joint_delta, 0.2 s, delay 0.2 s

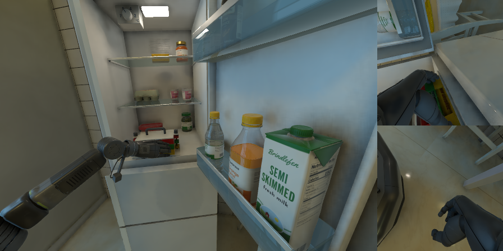R joints 24 36 -108 49 -31 -16 134, 142 -346 269, -42 0 -91, 91 0 -42, 20, tips 15 23 124, 15 71 125, 6 43 74, -10 40 66, -22 39 59. L joints 77 65 -49 91 83 -47 -74, 655 382 1002, 81 27 -52, -30 95 3, 96, tips 17 19 120, 21 -110 122, 4 -111 123, -11 -113 118, -28 -109 99. Torso joints 187. Base. Head 19 9. Camera 163 30 1315, 90 32 -29, 32 -95 -5

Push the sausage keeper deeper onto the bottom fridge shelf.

R501500499500501500499501t501500500i500500500m500500500r500500500l501499500 L523443503397518484426500t495495501i500500500m500500499r497504502l500499500 B500500500
